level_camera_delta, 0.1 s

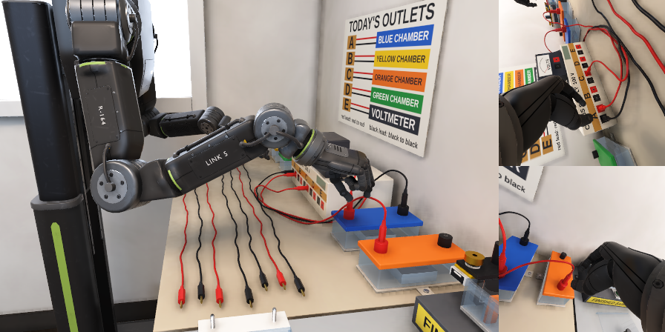R 195 236 588, 36 93 11, 92 -33 -22, 9, tips 13 24 104, 13 55 106, 5 37 62, -8 33 55, -18 33 50. L 47 304 1077, 63 61 47, -61 2 79, 9, tips 13 -24 104, 13 -55 105, 5 -36 62, -8 -34 55, -18 -33 50. Base. Camera 410, 0 30 95, 100 0 0

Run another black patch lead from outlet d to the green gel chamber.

R478500510476499502500t500500500i500500500m500499500r500501499l500500500 L482497547500476501501t500500500i500500500m500500500r500500500l500500500 B500500500
